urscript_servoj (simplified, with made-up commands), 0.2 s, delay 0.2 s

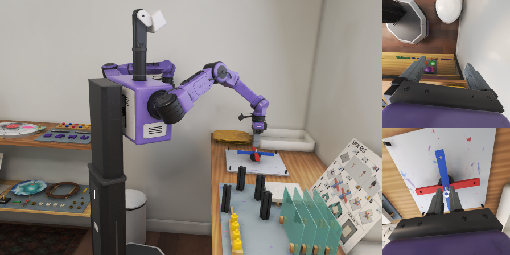R joints 122 -13 -7 67 33 -65 52, 618 -189 110, 0 0 -100, 60 80 0, 18. L joints 168 82 24 125 -38 -117 32, 388 352 232, 0 0 -100, 71 71 0, 94. Torso joints 744. Base. Camera -562 -1345 666, 53 80 -29, 84 -54 5
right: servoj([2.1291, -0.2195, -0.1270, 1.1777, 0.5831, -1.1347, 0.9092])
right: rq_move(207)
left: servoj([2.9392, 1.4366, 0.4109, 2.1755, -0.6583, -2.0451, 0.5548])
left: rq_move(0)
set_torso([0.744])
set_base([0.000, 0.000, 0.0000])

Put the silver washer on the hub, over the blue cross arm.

right: servoj([2.1030, -0.2180, -0.1322, 1.1687, 0.5802, -1.1152, 0.9075])
right: rq_move(255)
left: servoj([2.9376, 1.4346, 0.4115, 2.1750, -0.6585, -2.0427, 0.5536])
